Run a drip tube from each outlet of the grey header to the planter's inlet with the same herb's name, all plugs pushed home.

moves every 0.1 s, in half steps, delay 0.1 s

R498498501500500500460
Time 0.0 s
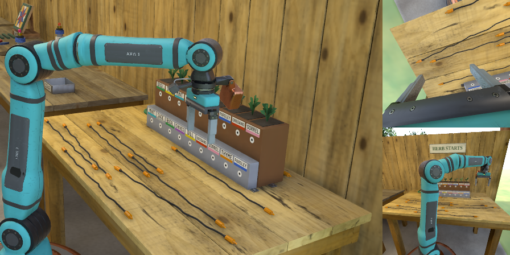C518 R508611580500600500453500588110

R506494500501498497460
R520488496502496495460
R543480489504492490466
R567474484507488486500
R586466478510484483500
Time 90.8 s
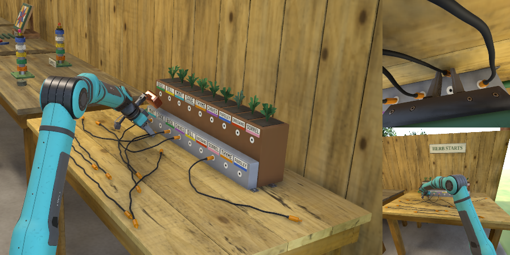C518 R463672748555576535446500584021

R499496498500500500479
R499494498
hold
R499492498
R501486497501500497500
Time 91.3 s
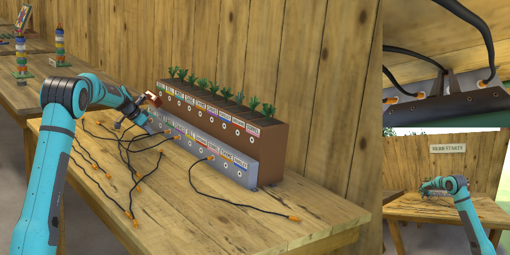C518 R463672748555576535446500584012

R501474497504500494500
R501464497505500491500
R499458498506500489500
R501458497506500489500
R501464497505500491500
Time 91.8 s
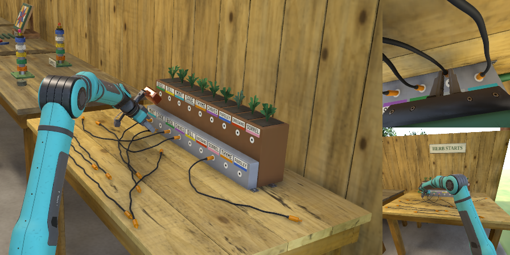C518 R463667748558572537446500584012

R501474497504500494500
hold
hold
hold
hold
R502494499496500506500
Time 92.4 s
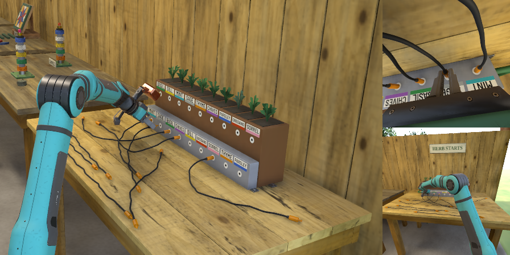C518 R464663748561569539446500584012

R503492501494500511500
R506492504494500511500
R509494505
R511494506
R513496505
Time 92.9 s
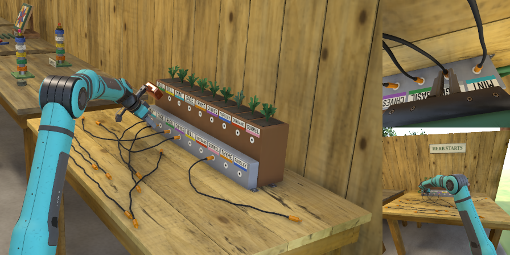C518 R465663749557574536446500584012

R513496505
R516496507
R518496508501500497500
R522498511505500496500
R526496511506500493500
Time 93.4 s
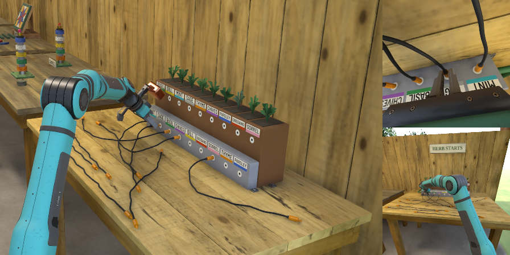C518 R466663750556575535446500584012

R523496510506500493500
R525496509504500494500
R529496512
hold
R523496510
